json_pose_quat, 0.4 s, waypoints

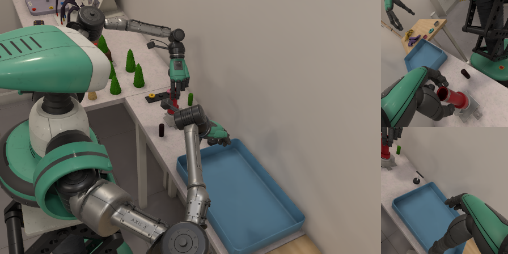R 418 -117 265, 0 0 -100, 92 40 0, 96, tips 15 -12 123, 21 106 124, 4 106 125, -13 107 122, -28 104 102. L 494 312 153, -1 1 -100, 24 97 0, 41, tips 15 -19 124, 24 -75 126, 7 -74 125, -9 -40 66, -21 -39 59. Base. Camera 8 -799 1057, 34 66 -67, 91 -40 7
{"right": {"position": [0.418, -0.117, 0.265], "rotation": [0.000, 0.549, 0.836, 0.000], "gripper": 0.096, "thumb": [0.015, -0.012, 0.123], "index": [0.021, 0.106, 0.124], "middle": [0.004, 0.106, 0.125], "ring": [-0.013, 0.107, 0.122], "little": [-0.028, 0.104, 0.102]}, "left": {"position": [0.494, 0.312, 0.153], "rotation": [0.005, -0.119, -0.993, -0.002], "gripper": 0.041, "thumb": [0.015, -0.019, 0.124], "index": [0.024, -0.075, 0.126], "middle": [0.007, -0.074, 0.125], "ring": [-0.009, -0.040, 0.066], "little": [-0.021, -0.039, 0.059]}, "base": [0.000, 0.000, 0.000]}

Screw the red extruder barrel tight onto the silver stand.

{"left": {"position": [0.493, 0.311, 0.153], "rotation": [0.004, 0.312, -0.950, -0.002], "thumb": [0.016, -0.019, 0.124], "index": [0.023, -0.075, 0.126], "middle": [0.007, -0.075, 0.125], "ring": [-0.010, -0.040, 0.066]}}
